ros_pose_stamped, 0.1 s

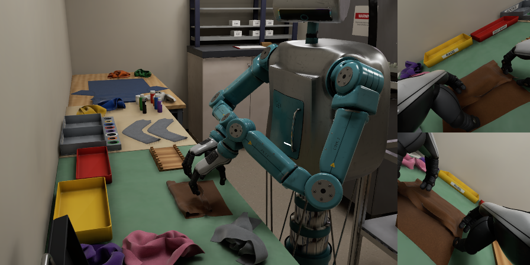R 404 -106 28, 21 14 -97, 98 -1 21, 26, tips 15 26 124, 21 67 125, 4 67 125. L 405 43 57, -17 -29 -94, -99 1 17, 69, tips 15 -5 124, 21 -89 126, 4 -88 125. Base. Camera 749 1102 589, -27 -91 -31, -96 28 0
right_pose: {position: {x: 0.4044, y: -0.1060, z: 0.0283}, orientation: {x: 0.699, y: 0.704, z: 0.124, w: 0.027}}
right_gripper: {position: 0.0259}
right_thumb: {thumb_x: 0.0153, thumb_y: 0.0264, thumb_z: 0.1241}
right_index: {index_x: 0.0211, index_y: 0.0674, index_z: 0.1251}
right_middle: {middle_x: 0.0042, middle_y: 0.0673, middle_z: 0.1250}
left_pose: {position: {x: 0.4052, y: 0.0426, z: 0.0571}, orientation: {x: 0.703, y: -0.691, z: 0.043, w: 0.164}}
left_gripper: {position: 0.0689}
left_thumb: {thumb_x: 0.0150, thumb_y: -0.0048, thumb_z: 0.1240}
left_index: {index_x: 0.0214, index_y: -0.0889, index_z: 0.1256}
left_middle: {middle_x: 0.0037, middle_y: -0.0885, middle_z: 0.1252}
base: {forward: 0.0000, left: 0.0000, turn_left: 0.000}

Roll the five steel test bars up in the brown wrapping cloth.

right_pose: {position: {x: 0.4044, y: -0.1061, z: 0.0403}, orientation: {x: 0.699, y: 0.704, z: 0.124, w: 0.027}}
right_gripper: {position: 0.0326}
right_thumb: {thumb_x: 0.0153, thumb_y: 0.0234, thumb_z: 0.1242}
right_index: {index_x: 0.0211, index_y: 0.0708, index_z: 0.1251}
right_middle: {middle_x: 0.0042, middle_y: 0.0703, middle_z: 0.1250}
left_pose: {position: {x: 0.4119, y: 0.0423, z: 0.0571}, orientation: {x: 0.703, y: -0.691, z: 0.043, w: 0.164}}
left_gripper: {position: 0.0733}
left_thumb: {thumb_x: 0.0150, thumb_y: -0.0028, thumb_z: 0.1240}
left_index: {index_x: 0.0214, index_y: -0.0909, index_z: 0.1256}
left_middle: {middle_x: 0.0037, middle_y: -0.0905, middle_z: 0.1252}
